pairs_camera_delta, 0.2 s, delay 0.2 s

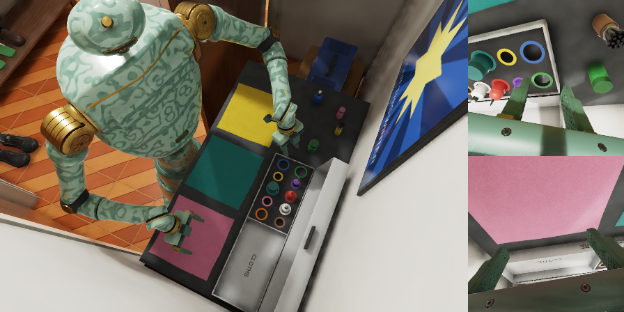R -144 291 1190, 49 46 74, 33 -88 33, 110. L 218 -27 1255, 24 57 78, 78 -60 20, 43. Base. Camera 1299, -5 -36 -93

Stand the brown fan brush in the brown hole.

R: position x=+0 y=+0 z=+0 rotation rx=+0.0 ry=+0.0 rz=+0.0 | L: position x=+1 y=-74 z=+37 rotation rx=-3.8 ry=+1.3 rz=-3.9
